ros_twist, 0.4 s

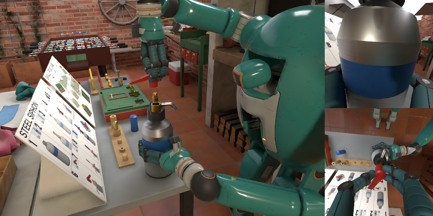R 464 -7 325, 1 -1 -100, -20 98 -1, 15, tips 0 -15 145, 12 16 146, -12 17 146. L 466 -28 96, 30 -95 0, -95 -30 0, 74, tips 0 46 145, 12 -45 146, -12 -45 146. Base. Camera 592 561 501, -23 -87 -43, -96 28 -4

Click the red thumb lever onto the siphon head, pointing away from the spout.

right_twist: {linear: {x: -0.003, y: 0.004, z: -0.016}, angular: {x: 0.00, y: 0.00, z: 0.03}}
right_gripper: {position: 0.000}
right_thumb: {thumb_x: 0.000, thumb_y: 0.000, thumb_z: 0.000}
right_index: {index_x: 0.000, index_y: 0.000, index_z: 0.000}
right_middle: {middle_x: 0.000, middle_y: 0.000, middle_z: 0.000}
left_twist: {linear: {x: 0.000, y: 0.000, z: 0.000}, angular: {x: 0.00, y: 0.00, z: 0.00}}
left_gripper: {position: 0.058}
left_thumb: {thumb_x: 0.000, thumb_y: 0.000, thumb_z: 0.000}
left_index: {index_x: 0.000, index_y: 0.000, index_z: 0.000}
left_middle: {middle_x: 0.000, middle_y: 0.000, middle_z: 0.000}
cmd_vel: {linear: {x: 0.000, y: 0.000}, angular: {z: 0.000}}
